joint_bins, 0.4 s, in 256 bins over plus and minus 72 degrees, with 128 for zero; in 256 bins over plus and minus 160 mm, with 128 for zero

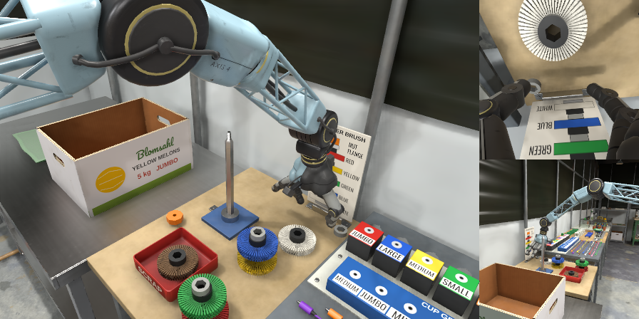R joints 2 75 19 57 -24 38 -77, 984 112 77, 22 6 -97, -11 99 4, 87, tips 0 -56 176, 30 124 157, 0 54 178, -30 124 157. Torso joints 632. Camera 441 -408 664, 44 74 -51, 86 -51 0

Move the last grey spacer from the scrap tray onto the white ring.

129 131 131 125 125 122 118 147 128 128 128 128 128 128 128 128 128 128 128 128 128
